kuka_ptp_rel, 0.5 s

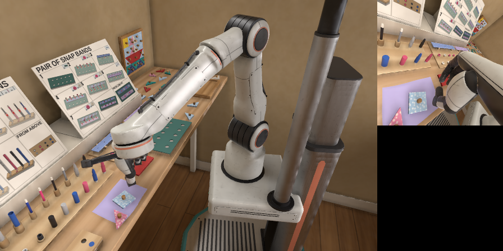R joints -48 6 113 -68 98 93, 447 210 50, 1 -8 -100, 47 -88 8, 5, tips 24 48 155, 25 86 157, 9 61 105, -14 58 93, -31 56 84. Torso joints 390. Base. Camera 179 801 640, 10 -84 -54, -99 -12 0

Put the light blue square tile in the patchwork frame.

PTP_REL {A1 -4.09, A2 4.31, A3 -3.83, A4 0.38, A5 0.70, A6 3.63}
